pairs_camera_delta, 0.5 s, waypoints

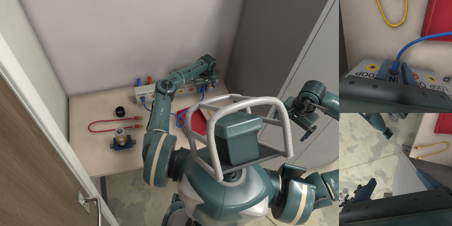R 439 52 947, 7 53 84, -64 -63 45, 110. L 179 -125 1401, -2 56 83, -97 19 -15, 34. Base. Camera 1107, 1 -59 -81

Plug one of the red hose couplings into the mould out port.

R: position x=-1 y=+0 z=+0 | L: position x=-20 y=-4 z=-69 rotation rx=+0.7 ry=+0.1 rz=-0.1 | base forward=+0 left=+0 turn_left=+0.0
